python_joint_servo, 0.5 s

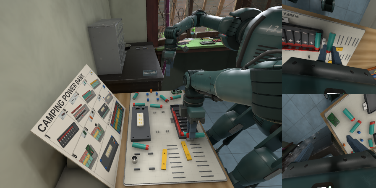R joints 109 75 -114 125 -89 83 -111, 353 -313 136, 0 0 -100, 35 94 0, 110. L joints 98 29 -116 119 -95 77 -92, 352 124 63, 0 17 -98, 3 98 17, 17. Torso joints 342. Base. Camera 530 539 499, 0 -86 -52, -100 3 -5
right.servo_j([1.909, 1.314, -1.989, 2.189, -1.553, 1.451, -1.929])
right.gripper.move(0.110)
left.servo_j([1.706, 0.505, -2.027, 2.073, -1.659, 1.348, -1.613])
left.gripper.move(0.017)
torso.move(0.342)
base.move(0.000, 0.000, 0.000)

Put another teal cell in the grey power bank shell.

right.servo_j([1.908, 1.315, -1.990, 2.188, -1.552, 1.450, -1.931])
left.servo_j([1.661, 0.228, -1.994, 1.862, -1.593, 1.439, -1.536])
left.gripper.move(0.000)
